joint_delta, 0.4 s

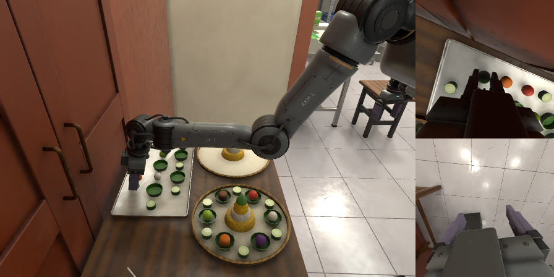R joints 0 0 16 100 -1 -100 -14, 418 -348 851, 0 0 -100, 0 -100 0, 94. L joints 4 24 63 68 -8 -78 31, 234 787 848, 1 25 -97, 100 -4 0, 29. Torso joints 525. Base. Camera -469 709 1462, 81 -20 -55, -24 -97 0

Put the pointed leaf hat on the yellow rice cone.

L464399446706526399539498 B500500500
